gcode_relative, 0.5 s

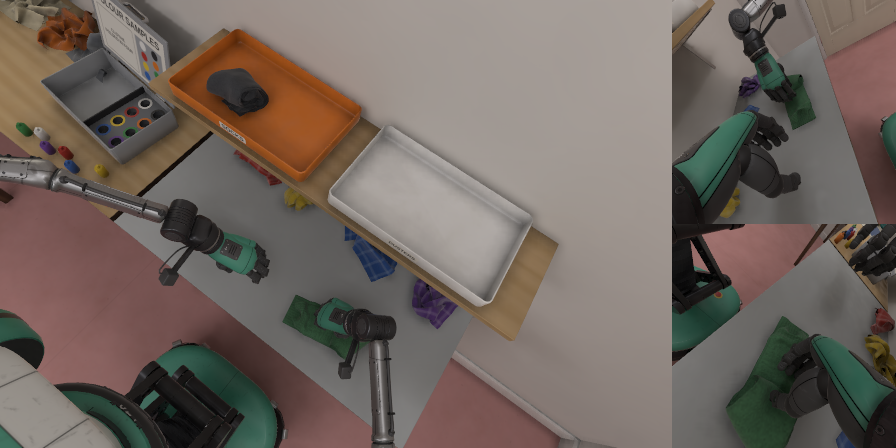R 476 -190 35, 3 -18 -98, -12 98 -18, 30, tips 15 24 124, 21 69 125, 4 69 125, -12 70 122, -28 72 109. L 434 56 142, -1 0 -100, -34 94 0, 49, tips 15 -15 124, 21 -79 126, 4 -79 126, -13 -80 122, -27 -82 109. Base. Camera 322 -179 978, 38 15 -91, 58 -81 11

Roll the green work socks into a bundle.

T1 G91 G1 X-1.4 Y1.7 Z18.0 A5.5 B0.7 C-0.7 S43.3
T1 M100 (thumb) -0.1 -6.0 -0.1
T1 M100 (index) 0.0 6.6 0.0
T1 M100 (middle) 0.0 6.7 0.1
T1 M100 (ring) 0.3 6.9 0.1
T1 M100 (little) -0.1 6.3 0.0
T2 G91 G1 X0.0 Y0.0 Z0.0 A0.0 B0.0 C0.0 S49.7
